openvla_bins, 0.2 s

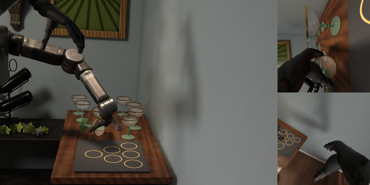R -242 -140 1085, -7 97 24, 100 5 6, 96, tips 15 -12 123, 21 106 124, 4 106 125, -13 107 122, -28 104 102. L -199 172 1726, -64 57 52, -53 17 -83, 96, tips 15 11 123, 21 -104 125, 4 -105 125, -13 -105 122, -28 -104 103. Camera 641, 6 -97 -24

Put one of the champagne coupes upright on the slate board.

128 128 128 128 128 128 255 128 128 128 128 128 128 128 128 128 128 128 128 128 128 128 128 128 128 128 128 128 212 128 122 128 128 135 128 128 134 128 128 134 128 128 132 130
